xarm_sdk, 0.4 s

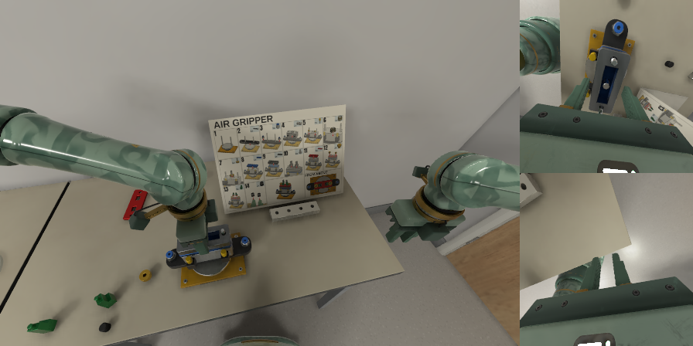R 338 -321 142, 0 0 -100, 1 -100 0, 23. L 338 130 147, 0 1 -100, 98 20 0, 59. Base. Head 0 48. Camera 132 0 591, 67 0 -74, 0 -100 0
right.set_servo_cartesian([338.5, -321.1, 141.8, 180.0, -0.1, 0.4])
right.set_gripper_position(174)
left.set_servo_cartesian([338.5, 130.2, 147.2, -179.9, -0.4, 101.8])
left.set_gripper_position(454)
base.move(0.0, 0.0, 0.0)
head.move(0.0, 48.0)

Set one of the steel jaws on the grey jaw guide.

right.set_servo_cartesian([338.5, -321.1, 141.9, 180.0, -0.1, 0.4])
left.set_servo_cartesian([374.8, 155.8, 189.8, -180.1, -0.3, 89.7])
base.move(0.0, -0.2, 0.0)
